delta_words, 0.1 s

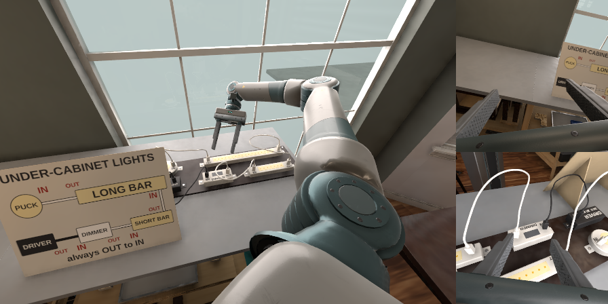R -20 453 547, -22 63 -75, -96 0 29, 70. L -615 294 -185, -23 35 91, 88 -32 35, 128. Base. Head -50 41. Camera 568, 0 65 76, 100 0 0

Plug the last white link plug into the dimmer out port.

R left 54 up 31 away 29 tipaway 7 ccw 1 tipright 2 L down 1 tipaway 0 B500500500
